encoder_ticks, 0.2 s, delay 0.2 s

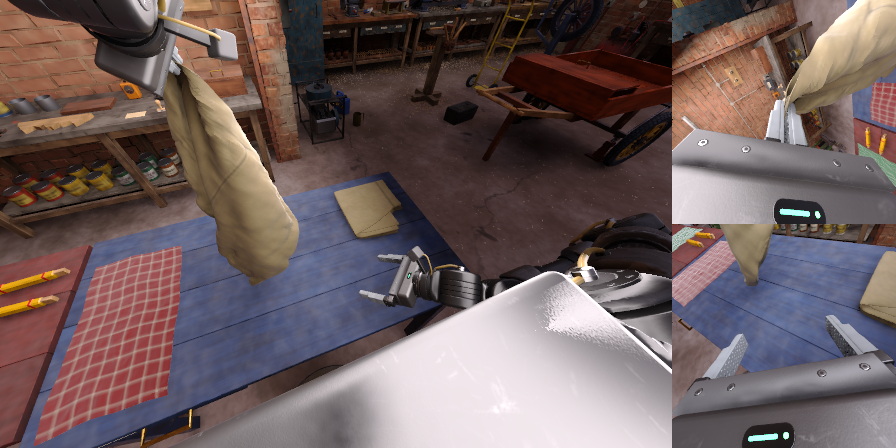R joints 26 71 -98 144 34 -32 30, 335 -223 988, 65 53 -54, 63 -78 0, 110. L joints 147 6 -111 108 -71 -9 67, 582 56 1437, 86 1 -50, -42 57 -70, 3. Torso joints 856. Base. Camera 121 -28 1546, 58 -23 -78, -37 -93 0
2341,2858,934,3684,2437,1686,2394,110,3724,2111,786,3281,1237,1949,2811,3,856,0,0,2048

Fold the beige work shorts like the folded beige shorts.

2340,2858,934,3685,2438,1686,2393,110,3769,2059,736,3215,1229,2023,2842,2,856,0,0,2048
